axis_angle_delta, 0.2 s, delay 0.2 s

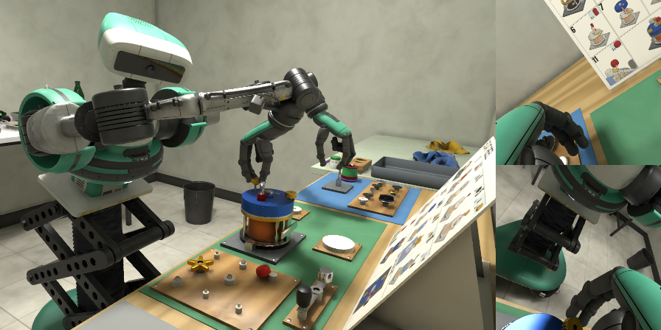R 547 -10 130, 5 2 -100, -97 26 -5, 15, tips 14 31 124, 24 61 125, 6 61 125, -11 43 56, -22 42 51. L 636 235 132, 0 0 -100, -100 -9 0, 29, tips 15 -24 124, 24 -69 125, 6 -69 125, -10 -40 66, -22 -40 59. Base. Camera 923 -683 356, -49 83 -25, 85 52 5

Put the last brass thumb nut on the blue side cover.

right position: 0.0 -0.1 -0.2; rotation: -0.02 0.98 -0.22 0.1; gripper: 0.0; thumb: 0.3 1.3 -0.4; index: -0.2 -0.8 -0.3; middle: 0.0 -0.5 -0.2; ring: 0.0 0.0 0.0; little: 0.0 0.0 0.0
left position: 0.0 0.0 0.0; gripper: 2.9; thumb: 0.0 0.1 0.1; index: 0.0 0.0 0.0; middle: -0.1 0.0 0.1; ring: 0.0 0.0 0.0; little: 0.1 0.0 -0.1
base: 0.0 0.0 0.0
